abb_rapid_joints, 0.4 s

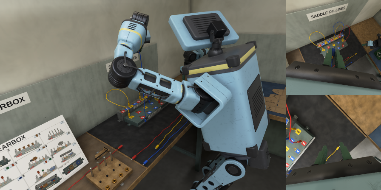R joints 93 68 -69 133 80 -100 -83, 381 -314 202, 15 -10 -98, -58 -82 0, 40. L joints 140 43 -74 104 104 -84 -150, 461 128 533, 49 -41 -77, -64 -77 0, 11. Torso joints 469. Base. Camera -239 915 760, 59 -67 -44, -77 -63 -8
T_ROB_R: MoveAbsJ [93.2,68.5,-69.3,132.6,80.1,-99.7,-83.2], vmax, fine, tool0;
T_ROB_R: g_MoveTo 40.1;
T_ROB_L: MoveAbsJ [139.8,43.0,-74.0,103.9,104.4,-83.7,-150.3], vmax, fine, tool0;
T_ROB_L: g_MoveTo 11.2;
Set_torso [469.3];
Set_base [0.0,0.0,0.0];

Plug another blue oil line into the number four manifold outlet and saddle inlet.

T_ROB_R: MoveAbsJ [93.2,68.5,-69.3,132.6,80.1,-99.6,-83.2], vmax, fine, tool0;
T_ROB_L: MoveAbsJ [138.5,29.0,-73.5,97.6,103.8,-79.7,-152.1], vmax, fine, tool0;
T_ROB_L: g_MoveTo 0.4;
